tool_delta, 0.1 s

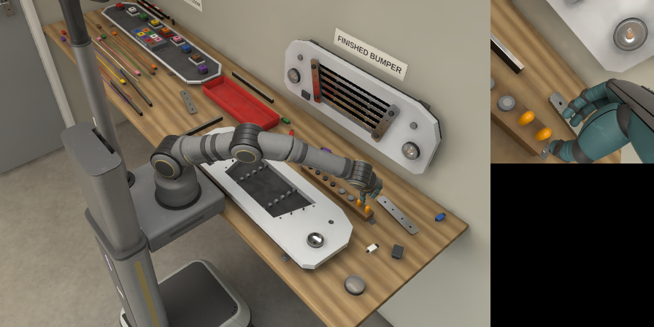R 382 1058 919, 0 100 0, 78 0 62, 27, tips 13 19 105, 20 59 105, 5 59 105. Base. Camera 1162, 0 70 71, 100 0 0

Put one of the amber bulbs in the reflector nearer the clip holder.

R499508511t500499500i500500500m501500500 B500500500
